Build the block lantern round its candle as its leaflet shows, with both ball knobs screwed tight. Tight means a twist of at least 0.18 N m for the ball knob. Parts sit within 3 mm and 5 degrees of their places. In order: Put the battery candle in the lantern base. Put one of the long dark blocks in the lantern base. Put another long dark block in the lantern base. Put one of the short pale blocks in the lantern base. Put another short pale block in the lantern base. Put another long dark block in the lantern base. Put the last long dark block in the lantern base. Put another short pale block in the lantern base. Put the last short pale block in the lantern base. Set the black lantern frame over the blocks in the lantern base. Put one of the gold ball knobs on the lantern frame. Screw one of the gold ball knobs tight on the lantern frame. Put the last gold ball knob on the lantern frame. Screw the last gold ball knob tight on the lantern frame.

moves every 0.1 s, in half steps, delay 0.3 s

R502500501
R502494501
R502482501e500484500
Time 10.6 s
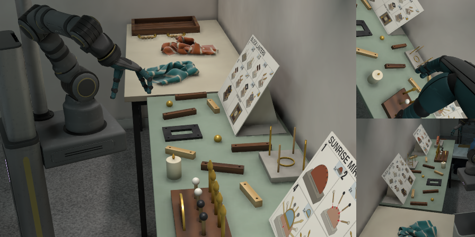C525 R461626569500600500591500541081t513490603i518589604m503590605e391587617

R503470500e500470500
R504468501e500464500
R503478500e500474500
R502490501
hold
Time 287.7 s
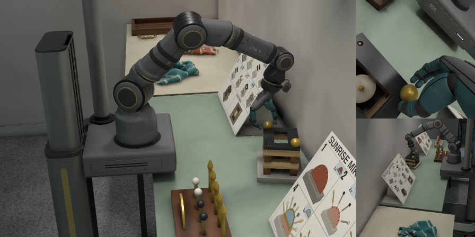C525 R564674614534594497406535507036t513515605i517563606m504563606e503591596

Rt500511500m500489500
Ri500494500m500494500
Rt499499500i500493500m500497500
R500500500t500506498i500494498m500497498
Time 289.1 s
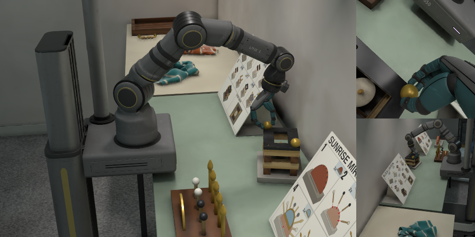C525 R564674614534594494408535516022t513521604i519556606m503555605e503591596

R506500505503624500500t502516495
R506500505503624500500t502515496m501496499
R507500504500624500500t502516495i498491497
R507500504500624500500t503518494i498490496m501495498
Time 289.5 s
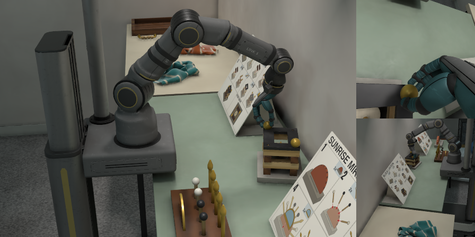C525 R564674615522594472443535574021t513521605i519555605m503555605e501589596

R507500501501624498500t503520494i499488496m500494498
R508500499501624498500t504522493
R507500498501624498500m500494498
R507500498501624498500
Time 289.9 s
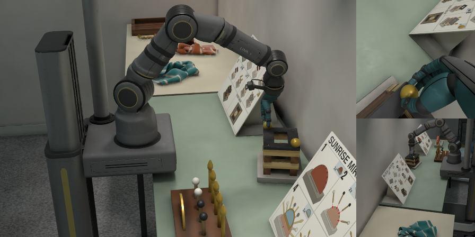C525 R564674615497594465508535593022t512521604i518555605m504555605e497586598

R505500497501624498500
R507500495501622498500
R505500494502622501500
R502500494500624500500
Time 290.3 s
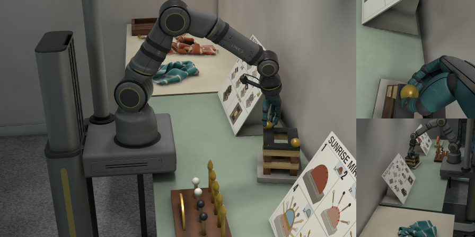C525 R565674615477594474564534569021t512522604i518555605m503555605e492582603

R502500494500624500500
R501500493500624500500
R498500493500624500500
R498500493500624500500
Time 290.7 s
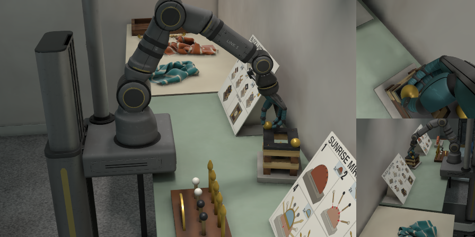C525 R565674615466594500594534500021t512522604i518555605m503555605e490581609

R497500495499624502500
R495500496499624502500t505520494m501492498
R495500496499624502500
R494500498499624502500
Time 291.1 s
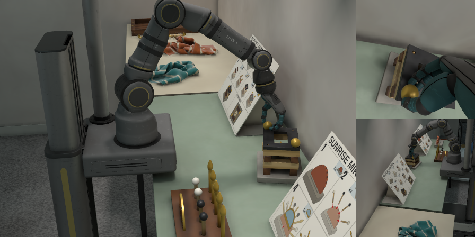C525 R566674614476594524569534437021t512522604i518555605m503556605e489581615

R493500499500624500500
R493500499500624500500
R493500502500624500500
R495502503500614503500
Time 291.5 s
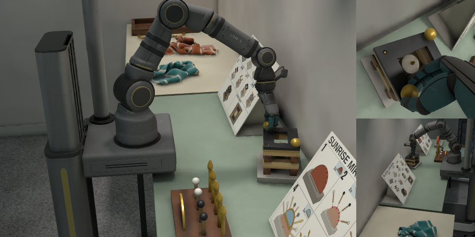C525 R565674614498594534508535407021t512522604i518555605m503556606e492584620

R496500502500594503500
R497500503502564501500
R500500500500534500500
hold
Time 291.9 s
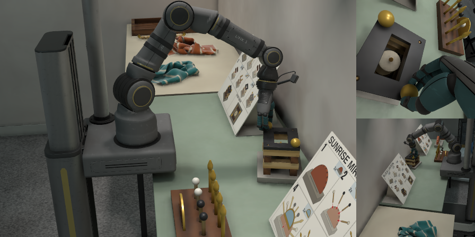C525 R565674614522594527444535425021t513522604i518555605m503556606e496588624

Ri498487496m501492497
hold
hold
Rt502510497i500493498m500496498
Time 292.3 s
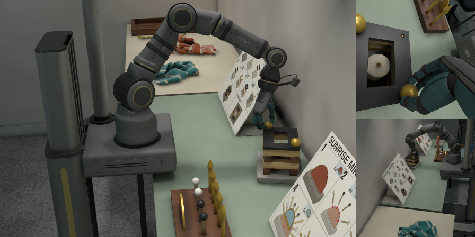C525 R564674614529594520425535444021t514522604i518556605m503556606e498589625

Rt499500500i501500500m499500500
Rt500499500i501501500m500501500
Rt500499500i500501500m500502500
Rt500498500i500502500m501502500
Rt500497500i500502500m500503500
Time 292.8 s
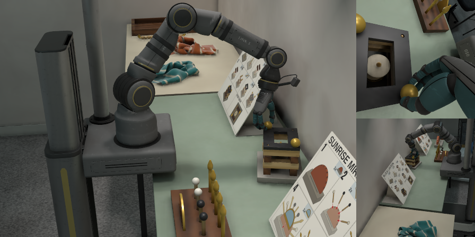C525 R564674614529594520424535445022t514522604i518556605m503556605e498589625

R500500500t500494500i500507500m500507500
R500500500t500495500i500505500
Rt500497500m500503500
Ri499503500
R501500498500488500500
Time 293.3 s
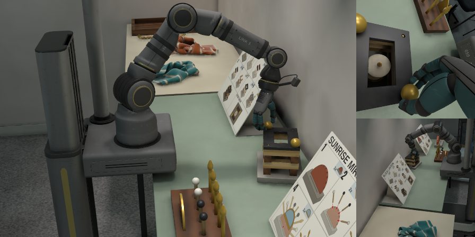C525 R565674614528594520425535444033t513517605i518561605m503563606e498589625

R503496497500470500500
R504494498500440500500i500503500
R505494497500410500500
R507496498500390500500i501500500
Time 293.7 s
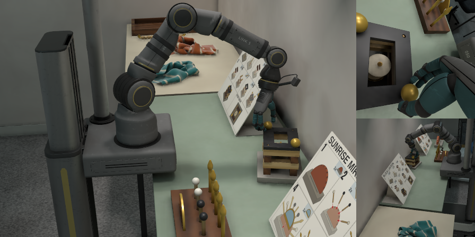C525 R565674614528594521427534441036t513515605i517563605m503564606e498589625

R508498496499380502500i500499500
R508500499499376502500
R510500500500376500500
R507500504500376500500
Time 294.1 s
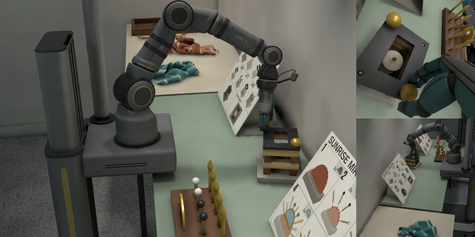C525 R565673614513594532466534412037t513515605i518565605m503564606e495587623

R507498504500376500500
R505498504498376499500
R503498505498376499500
R502498507500376500500
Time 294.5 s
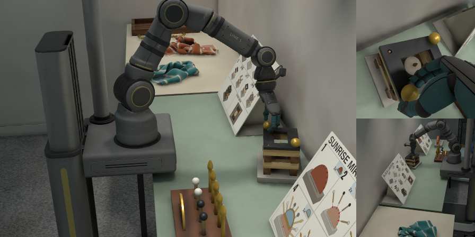C525 R566673614488594532534534412037t513515605i518564605m503564606e491583619

R502500507500376500500
R502498507500376500500
R501500506500376500500
R498500506500376500500
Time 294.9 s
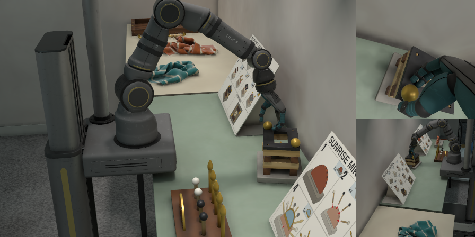C525 R565673615471594518580534451037t513515605i518564605m503564606e489581614

R496500505500376500500
R495498503500376500500
R495498503500374500500
R493500502500374500500
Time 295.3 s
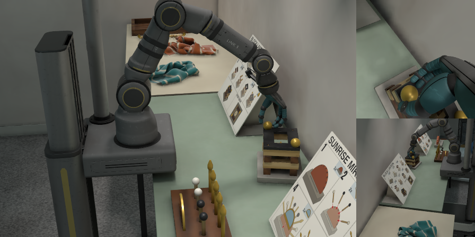C525 R565673615467594490590534526037t513515605i518564605m503564606e490581607

R493500502500374500500
R492500501499376502500
R491500498499376502500
R493500496499376502500
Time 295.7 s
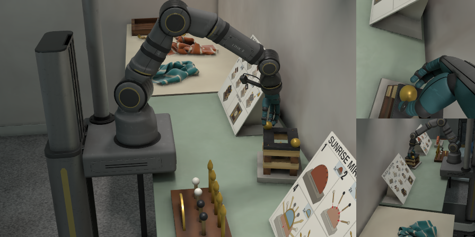C525 R565673616483594470549534580037t513515605i518564605m503564606e493583602

R494500495500376500500
R495502493500376500500
R495502493500376500500
R496504492499376502500
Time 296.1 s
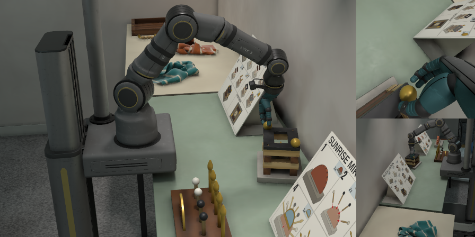C525 R564673615507594466482535592037t513515605i518564605m503564606e498586598

R498502490499376502500
R499504492499388502500
R501502493500408500500
R499502494500436500500
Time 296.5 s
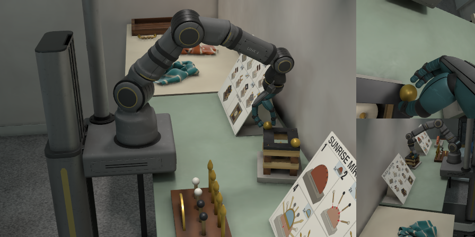C525 R564673615527594477430535562037t513515605i518564605m503564606e502590596

hold
hold
R500498500498498499500
hold
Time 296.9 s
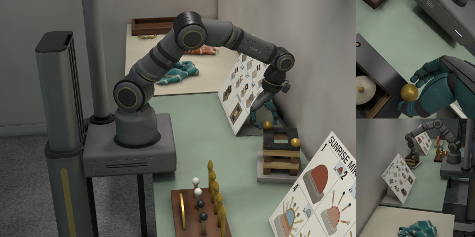C525 R564674614535594497407535510037t513515605i518564605m503564606e503591596

hold
Rt500506500i500494500m500494500
Rt500511500i500489500m500488500
Rt500503500i500498500m500498500
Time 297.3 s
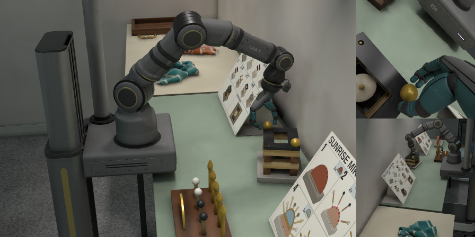C525 R564674614535594497407535507037t513515605i518564605m503564606e503591596

Rt500509498i500495499m500497499
R501500498t501516495i500490497m501496498
Rt502520493i500487496m501494497
R500500500502510501500t502518494
R499500502502530501500t502519494i499487496m500494498
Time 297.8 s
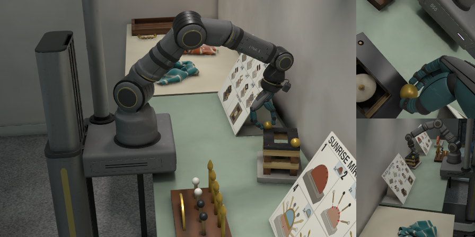C525 R564674614535594497407535507024t513521604i518558605m503557605e503591596

R497500503500560500500
R499500504500590500500
R502500507500610500500
R502500507501620498500
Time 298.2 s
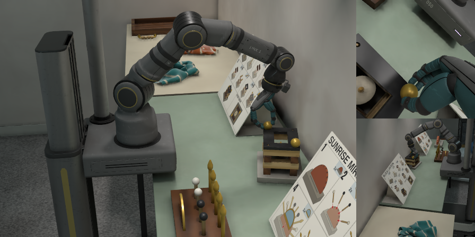C525 R564674614534594495407535513021t512522604i518557605m504556604e503591596

R504500508501624498500
R505500507501624498500
R506500505503624500500
R506500505503624500500t505520494i499489497
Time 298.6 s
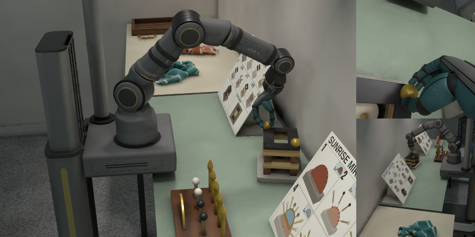C525 R564674615526594477430535562021t512522604i518556605m503556605e502590596

R507500504503624500500
R507500504501624498500
R507500501501624498500
R507500501500624500500
